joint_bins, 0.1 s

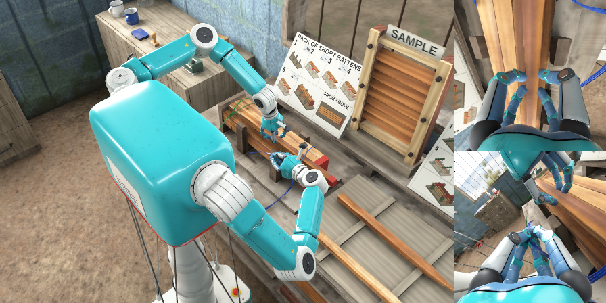R joints 16 29 -29 100 99 -54 102, 400 -53 1018, 8 97 -24, 15 -25 -96, 0, tips 0 -4 125, 7 0 126, 0 4 127, -7 0 127. L joints 98 24 -109 87 89 -51 129, 487 35 1002, 22 -5 -97, -70 -71 -12, 27, tips 0 24 122, 16 0 122, 0 -16 122, -25 0 123. Torso joints 592. Base. Camera -320 -792 2093, 40 58 -71, 79 -62 -6

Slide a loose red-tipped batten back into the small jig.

128 128 128 128 128 128 128 0 128 128 128 128 128 128 128 128 128 128 128 128 131 126 123 131 113 129 142 25 128 128 128 128 128 128 128 128 128 128 128 128 128 128 128 128
